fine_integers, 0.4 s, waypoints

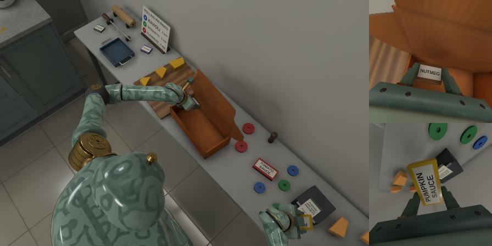R 512 -330 159, 60 -39 -70, 63 76 13, 52. L 549 337 135, 58 -4 -81, -8 -100 -1, 58. Base. Camera 86 -180 1227, 29 37 -88, 78 -63 -1
51171,-33029,15903,8567,21881,-1921,5208,54939,33725,13459,29725,-1222,9575,5781,0,0,0

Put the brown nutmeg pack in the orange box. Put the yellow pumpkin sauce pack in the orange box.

51185,-32989,15996,8568,21873,-1909,4796,56345,33881,6459,29728,-1224,9560,5619,-2,24,-2
